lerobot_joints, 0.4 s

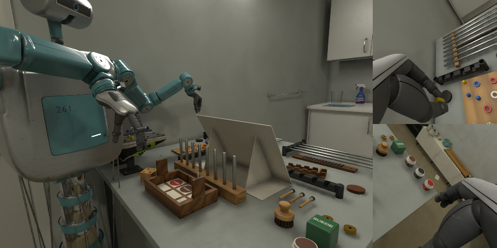R joints 102 16 -98 120 -123 92 -74, 409 -4 274, 0 0 -100, 100 0 0, 96, tips 15 -12 123, 21 106 124, 4 106 125. L joints -38 42 81 101 28 -96 47, 83 758 249, 1 0 -100, 16 -99 0, 2, tips 15 -35 124, 16 -59 125, 6 -45 64. Torso joints 376. Base. Camera 873 -324 416, -62 76 -18, 78 63 -4
{"right_j1.pos": 101.6, "right_j2.pos": 15.6, "right_j3.pos": -97.8, "right_j4.pos": 120.4, "right_j5.pos": -122.7, "right_j6.pos": 91.5, "right_j7.pos": -73.7, "right_grip.pos": 100, "right_thumb_x.pos": 15.0, "right_thumb_y.pos": -12.0, "right_thumb_z.pos": 123.1, "right_index_x.pos": 21.2, "right_index_y.pos": 105.6, "right_index_z.pos": 124.3, "right_middle_x.pos": 4.0, "right_middle_y.pos": 106.3, "right_middle_z.pos": 125.3, "left_j1.pos": -37.6, "left_j2.pos": 42.5, "left_j3.pos": 81.1, "left_j4.pos": 100.9, "left_j5.pos": 27.6, "left_j6.pos": -95.7, "left_j7.pos": 47.4, "left_grip.pos": 2, "left_thumb_x.pos": 15.1, "left_thumb_y.pos": -34.9, "left_thumb_z.pos": 124.2, "left_index_x.pos": 15.7, "left_index_y.pos": -58.8, "left_index_z.pos": 125.3, "left_middle_x.pos": 6.4, "left_middle_y.pos": -44.9, "left_middle_z.pos": 63.9, "t1.pos": 375.7, "forward.pos": 0.0, "left.pos": 0.0, "turn_left.pos": 0.0}

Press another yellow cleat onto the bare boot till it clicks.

{"right_j1.pos": 101.6, "right_j2.pos": 15.7, "right_j3.pos": -97.8, "right_j4.pos": 120.4, "right_j5.pos": -122.7, "right_j6.pos": 91.5, "right_j7.pos": -73.7, "right_grip.pos": 100, "right_thumb_x.pos": 15.0, "right_thumb_y.pos": -12.0, "right_thumb_z.pos": 123.1, "right_index_x.pos": 21.2, "right_index_y.pos": 105.6, "right_index_z.pos": 124.3, "right_middle_x.pos": 4.0, "right_middle_y.pos": 106.3, "right_middle_z.pos": 125.3, "left_j1.pos": -37.6, "left_j2.pos": 42.4, "left_j3.pos": 81.1, "left_j4.pos": 101.2, "left_j5.pos": 27.6, "left_j6.pos": -95.8, "left_j7.pos": 47.5, "left_grip.pos": 0, "left_thumb_x.pos": 15.9, "left_thumb_y.pos": -39.7, "left_thumb_z.pos": 123.0, "left_index_x.pos": 16.5, "left_index_y.pos": -53.3, "left_index_z.pos": 123.5, "left_middle_x.pos": 6.3, "left_middle_y.pos": -44.9, "left_middle_z.pos": 64.7, "t1.pos": 375.7, "forward.pos": 15.9, "left.pos": -35.6, "turn_left.pos": 1.7}
